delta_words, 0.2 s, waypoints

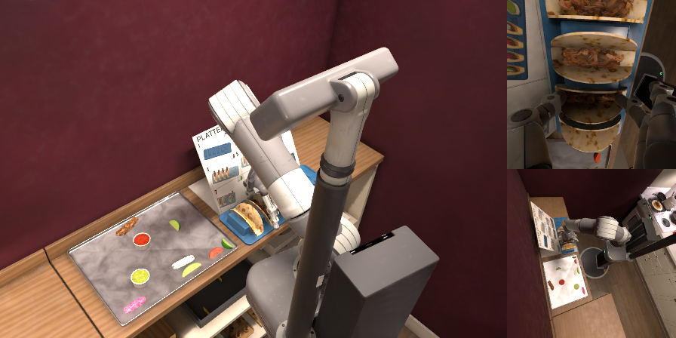R 92 1153 1103, 1 100 -1, 67 -1 -74, 88, tips 0 -58 176, 30 105 171, 0 54 178, -30 105 171. Base. Camera 2083, 4 67 75, 100 -5 0

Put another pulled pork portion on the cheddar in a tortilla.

R right 0 ccw 1 open 6t500498500i500504498m500502500r500504497 B501500500
